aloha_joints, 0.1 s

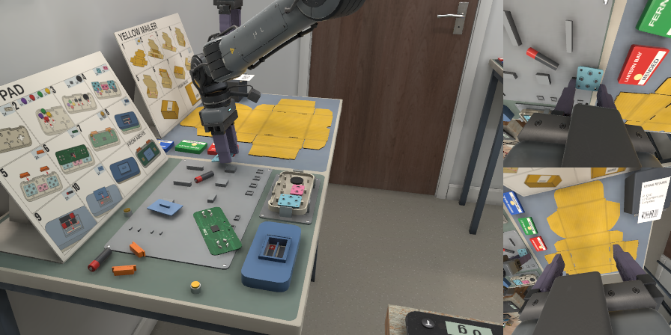R joints -9 -7 13 111 -25 -102 10, 370 -268 257, 0 0 -100, 0 -100 0, 94. L joints -1 0 -28 65 -15 -74 38, 283 66 36, -19 1 -98, -6 -100 1, 42. Torso joints 743. Base. Camera 9 964 470, 21 -87 -45, -97 -24 0
[-0.023, -0.003, -0.492, 1.143, -0.256, -1.288, 0.668, 0.45, -0.148, -0.130, 0.234, 1.940, -0.441, -1.785, 0.180, 1.00, 0.743, 0.000, 0.000, 0.000]

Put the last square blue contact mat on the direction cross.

[-0.142, 0.018, -0.464, 1.300, -0.190, -1.299, 0.796, 0.42, -0.150, -0.131, 0.233, 1.941, -0.441, -1.785, 0.180, 1.00, 0.743, 0.000, 0.000, 0.000]
